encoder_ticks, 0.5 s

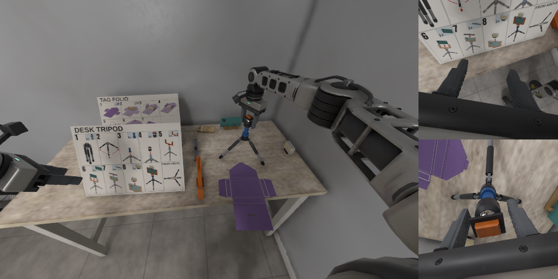R joints 87 29 -93 36 92 -85 -104, 608 -329 969, 0 0 -100, 93 37 0, 56. L joints 15 55 1 118 -108 90 -11, 433 305 1012, 40 -32 -86, -62 -78 0, 60. Torso joints 460. Base. Head -14 41. Camera 122 -20 1341, 73 -18 -66, -24 -97 0
3040,2375,991,2462,3095,1077,863,56,2222,2674,2055,3392,816,3071,1926,60,460,0,0,2048,1889,2517

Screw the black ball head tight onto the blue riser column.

3040,2375,991,2462,3095,1077,863,31,2222,2674,2055,3392,816,3071,1926,60,460,0,0,2048,1889,2517
